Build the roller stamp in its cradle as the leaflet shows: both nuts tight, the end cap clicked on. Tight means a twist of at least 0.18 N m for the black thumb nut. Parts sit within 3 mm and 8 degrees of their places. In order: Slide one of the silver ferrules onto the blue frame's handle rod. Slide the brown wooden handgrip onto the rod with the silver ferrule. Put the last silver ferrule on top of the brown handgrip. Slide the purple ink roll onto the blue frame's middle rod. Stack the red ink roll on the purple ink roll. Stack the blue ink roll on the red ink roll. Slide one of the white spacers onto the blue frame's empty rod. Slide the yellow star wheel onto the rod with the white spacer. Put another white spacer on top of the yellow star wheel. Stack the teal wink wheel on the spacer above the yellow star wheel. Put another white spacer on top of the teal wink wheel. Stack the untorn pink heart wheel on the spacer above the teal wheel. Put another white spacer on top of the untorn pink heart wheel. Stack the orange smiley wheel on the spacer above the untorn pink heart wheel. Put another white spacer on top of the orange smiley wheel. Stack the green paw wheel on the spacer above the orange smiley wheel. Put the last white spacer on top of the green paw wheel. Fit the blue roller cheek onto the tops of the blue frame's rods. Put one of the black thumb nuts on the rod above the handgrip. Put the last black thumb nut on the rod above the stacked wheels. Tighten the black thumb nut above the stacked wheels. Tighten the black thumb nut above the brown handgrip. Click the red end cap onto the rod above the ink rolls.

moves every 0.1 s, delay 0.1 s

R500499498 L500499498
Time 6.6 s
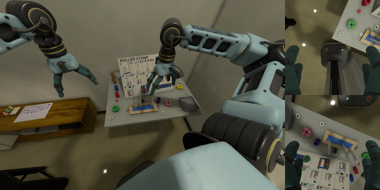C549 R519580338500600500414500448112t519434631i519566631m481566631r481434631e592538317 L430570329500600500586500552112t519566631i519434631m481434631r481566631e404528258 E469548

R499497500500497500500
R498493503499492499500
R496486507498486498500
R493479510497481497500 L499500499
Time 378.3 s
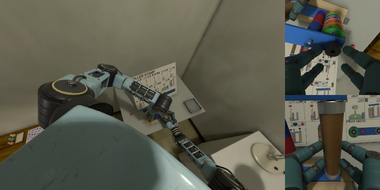C558 R542682324466514593594500534025t519479630i519520630m481519629r481481630e567612228 L510653318478595524426500432034t519525631i519475631m481475631r481524630e453590336 E539558

L497500491500429500500e499506496
Rt500516495i500469483 L499499492501433501500t500495500i500504500m500504500r500496500e495505496
L500499494500452501500
L500499496500475500500t500495500i500504500
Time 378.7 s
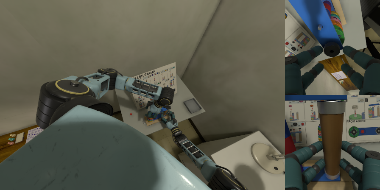C558 R542682324466514593594500534025t519479630i519520630m481519629r481481630e567612228 L508653315468595499502500400032t519525631i519476631m481476631r481524630e452593333 E539558

Rm500473487 Lt500496500i500504500m500504500r500496500
Lt500497499i500505499m500504499r500496499
Lt500487495i500520492m500519493r500482493
L499500500500504500500t500479490i500532484m500530485r500470485
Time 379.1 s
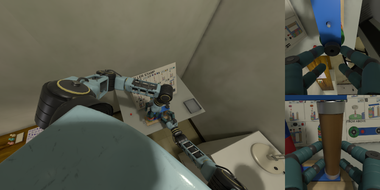C558 R542682324466514593594500534025t519478630i519520630m481519629r481480630e567612228 L509653314469595492524500403024t519519631i519479631m481481630r481519630e451594332 E539558

L499500502500524500500t500479490i500533483m500528485r500472485
L500499504501547500500t500480492i500530485m500516492r500484492
L501499506501564500500t500484494i500526488m500511495r500490495
L502499506501570500500t500486495i500523491m500508497r500493497e508485511
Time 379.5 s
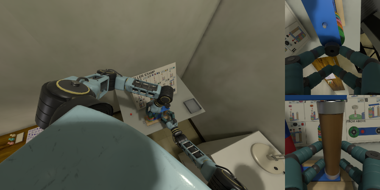C558 R542682324466514593594500534025t519478630i519520630m481519629r481480630e567612228 L508653315468595500501500400020t519517630i519481630m481495625r481505625e452593333 E539558

L504499506500571501500t500488496i500520492m500505498r500495498e504482512
L505499505500572501500t500489497i500518494m500503499r500497499e499481512
L506499504500572501500t500490498i500516495m500501500r500499500e494480511
L507500503500572500500t500491498i500513496m500499501r500500501e488479511
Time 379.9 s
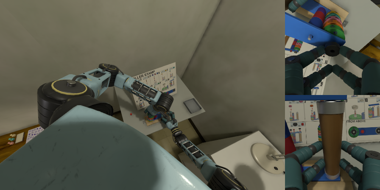C558 R542682324466514593594500534025t519478630i519520630m481519629r481480630e567612228 L510653318479595525426501433021t519518630i519481630m481494627r481506626e454588337 E539558

L507500500500571500500t500492498i500511497m500498501r500502501e484477511
L507500499500571500500t500494498i500508497m500496501r500504501
L507500497500571501500t500495499i500506498m500494502r500506502
L507500496500572501500t500497499i500505499m500493502r500507502
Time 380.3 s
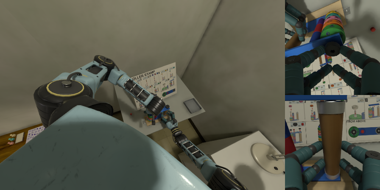C558 R542682324466514593594500534025t519478630i519520630m481519629r481480630e567612228 L513653319505594533401500513022t519519631i519481631m481492628r481508627e449580341 E539558

L506500494500572500500i500504499r500506502
Ri500470484 L505500493500572500500i500505499r500503501e478473504
L503500492500572500500t500494498i500509497m500502499r500498499e484472504
L502500492500572500500t500491497i500513495m500507497r500492497e492471505
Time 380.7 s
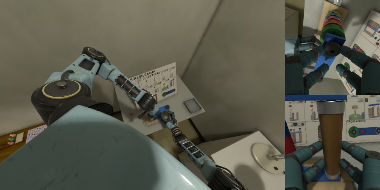C558 R542682324466514593594500534025t519478630i519520630m481519629r481480630e567612228 L516653317527595518445500584023t519519631i519480631m481485630r481515630e440572342 E539558

L500500492499572500500t500490497i500515495m500509497r500491497
L499500492499571500500i500515495m500508497r500492497e504479505
L497500492500572500500m500504499r500496499e511484505
L496500492500572499500t500491498i500512496m500500501r500501500
